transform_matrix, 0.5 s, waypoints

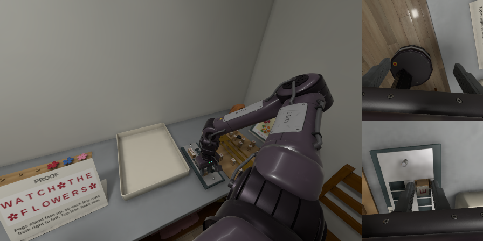R 298 -469 41, 0 0 -100, 42 91 0, 30. L 444 267 292, 0 0 -100, 67 -75 0, 110. Base. Camera 112 -67 665, 54 -61 -58, -75 -66 0
right matrix: -0.907 0.421 0.000 0.298 0.421 0.907 0.002 -0.469 0.001 0.002 -1.000 0.041; gripper: 0.030
left matrix: 0.746 0.666 -0.003 0.444 0.666 -0.746 0.001 0.267 -0.002 -0.002 -1.000 0.292; gripper: 0.110
base: 0.000 0.000 0.000

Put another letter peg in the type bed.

right matrix: -0.947 0.321 -0.002 0.304 0.321 0.947 0.002 -0.481 0.003 0.001 -1.000 0.084
left matrix: 0.746 0.666 -0.003 0.444 0.666 -0.746 0.000 0.267 -0.002 -0.002 -1.000 0.292
